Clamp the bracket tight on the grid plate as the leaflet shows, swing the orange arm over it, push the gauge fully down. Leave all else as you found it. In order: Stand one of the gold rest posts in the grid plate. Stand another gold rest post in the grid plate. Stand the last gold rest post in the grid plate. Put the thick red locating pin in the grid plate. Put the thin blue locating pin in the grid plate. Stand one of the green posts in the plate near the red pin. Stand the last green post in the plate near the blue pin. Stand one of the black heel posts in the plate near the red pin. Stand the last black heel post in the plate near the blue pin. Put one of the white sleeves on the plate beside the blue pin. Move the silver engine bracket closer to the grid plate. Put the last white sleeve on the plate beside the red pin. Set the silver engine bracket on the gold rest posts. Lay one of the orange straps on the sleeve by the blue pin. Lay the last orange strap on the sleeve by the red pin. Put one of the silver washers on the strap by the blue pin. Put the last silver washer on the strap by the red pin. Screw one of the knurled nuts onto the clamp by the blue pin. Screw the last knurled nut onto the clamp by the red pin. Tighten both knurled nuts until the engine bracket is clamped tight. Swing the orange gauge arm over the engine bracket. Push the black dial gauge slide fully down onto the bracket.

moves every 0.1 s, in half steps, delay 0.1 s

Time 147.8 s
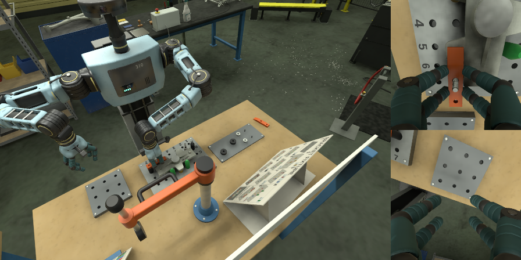C548 R378663362500600500442500419041t519472631i519528631m481528631r481472630e307614391 L440697380498600501552502415015t519515629i519484630m481484630r481515630e496624430

hold
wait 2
Lt500487495i500523489m500523488r500478490
L500500502t500501500i500501500m500501500r500501500
L500492502t500502500i500498500m500498500r500502500
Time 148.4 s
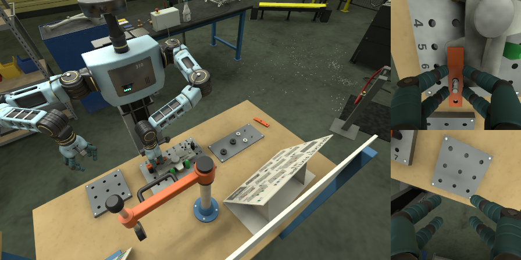C548 R378663362500600500442500419041t519472631i519528631m481528631r481472630e307614391 L440697380498600501552502415015t519515629i519484630m481484630r481515630e496624430

L502482502t500504500i500496500m500496500r500504500
L503464505t500506500i500494500m500493500r500506500
R501498504 L509448509t500508501i500493500m500492500r500507500
L528438518t500505501i500495500m500495500
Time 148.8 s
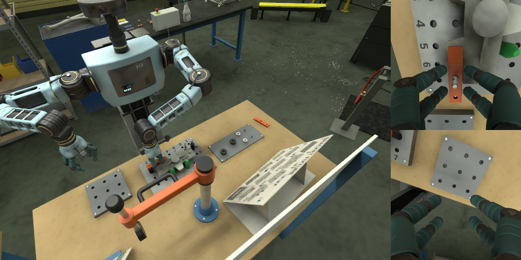C548 R378663362500600500442500419041t519472631i519528631m481528631r481472630e307614391 L440693380498600501552502415026t519521630i519478631m481478631r481520630e497623430

L548440529500502500500t500503501
L571456538500514500500
L584476546500528500500
L601492555500536500500
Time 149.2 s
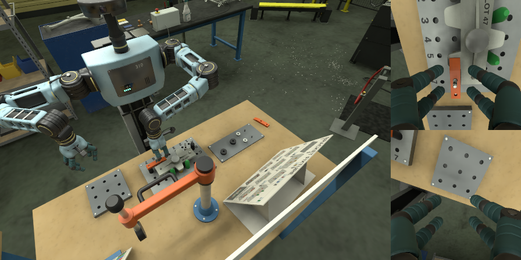C548 R378663362500600500442500419041t519472631i519528631m481528631r481472630e307614391 L448684385498600500549501413034t519525631i519475631m481475631r481525630e504618434

L615498561500538500500
L624500566502536500500
L628500569502536498500
L629500571502536498500
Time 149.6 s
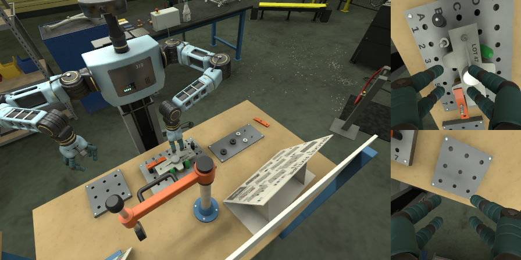C548 R378663362500600500442500419041t519472631i519528631m481528631r481472630e307614391 L467684394498600500529501404034t519525631i519475631m481475631r481525630e518616447

L629500571500536498500
L629500571500536498500e548492616
L627500571500536498500e538492617
L628500569502534498500
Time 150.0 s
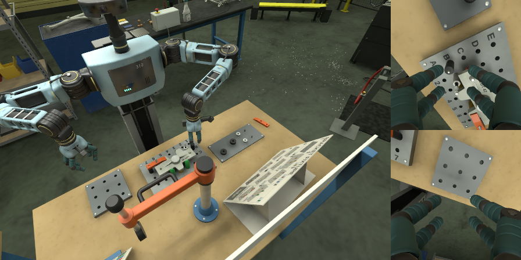C548 R378663362500600500442500419041t519472631i519528631m481528631r481472630e307614391 L489684406499600500509500400034t519525631i519475631m481475631r481525630e529616467

L628500569502534498500
L630502569502534498500
L629502571500536500500
L629502571500536500500
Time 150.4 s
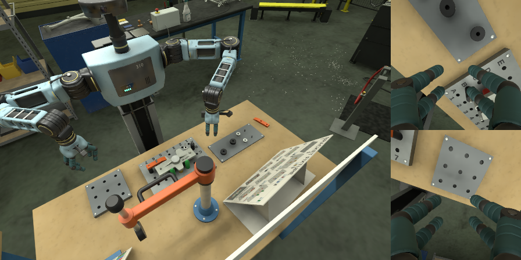C548 R378663362500600500442500419041t519472631i519528631m481528631r481472630e307614391 L510684417499600500489500401034t519525631i519475631m481475631r481525630e533615486

L627500571500536498500
L628500569500534498500
L628500569500534498500
L628500569500534498500
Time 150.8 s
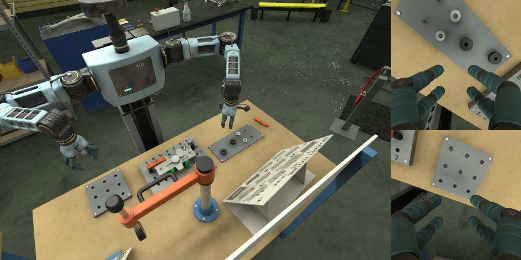C548 R378663363500600500442500419041t519472631i519528631m481528631r481472630e307614391 L532684428498600500468500405034t519525631i519475631m481475631r481525630e532617502

L628500569500534498500
L628500569500534498500
L624500568500536498500
L611502560499548496500
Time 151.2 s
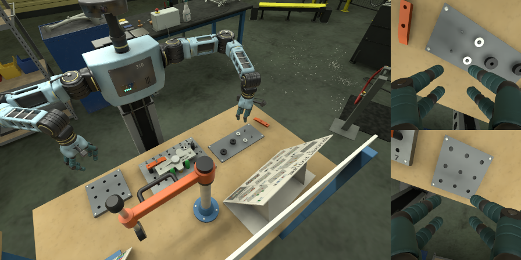C548 R378663363500600500442500419041t519472631i519528631m481528631r481472630e307614391 L553684439498600500450499413034t519525631i519475631m481475631r481525630e530617511

L596506552499556496500
L594520552499544496500
L599538555500524498500
L592566549e510506471
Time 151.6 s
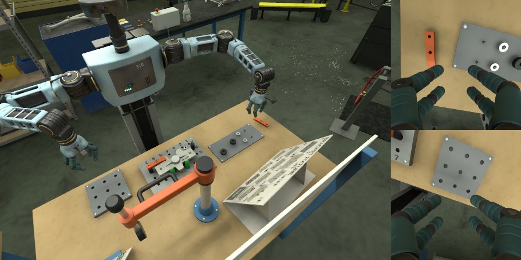C548 R378663363500600500442500419041t519472631i519528631m481528631r481472630e307614391 L569685447499600500430499429034t519525631i519475631m481475631r481525630e530618512

L577584541e512512459
L551590527e510514461
L530586518
L513572508
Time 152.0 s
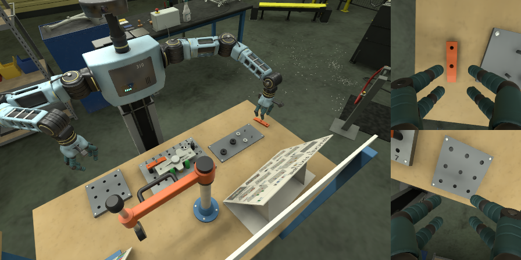C548 R378663363500600500442500419041t519472631i519528631m481528631r481472630e307615391 L583700455498600500427499431034t519525631i519475631m481475631r481525630e531620506

L503556505
L500534502
hold
hold
